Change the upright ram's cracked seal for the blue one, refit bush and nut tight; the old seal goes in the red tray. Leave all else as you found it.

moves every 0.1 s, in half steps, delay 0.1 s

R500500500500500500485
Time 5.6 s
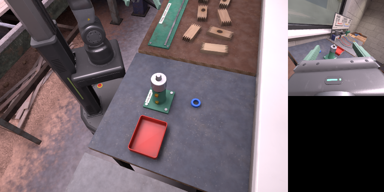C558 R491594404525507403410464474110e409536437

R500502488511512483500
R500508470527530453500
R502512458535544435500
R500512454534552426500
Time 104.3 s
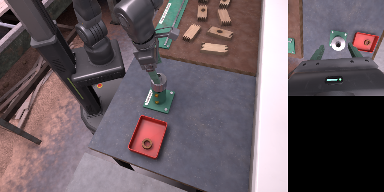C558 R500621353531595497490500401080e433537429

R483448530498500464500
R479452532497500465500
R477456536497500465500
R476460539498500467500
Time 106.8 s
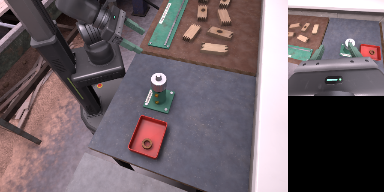C558 R489605370576564493490502400080e413537457

done
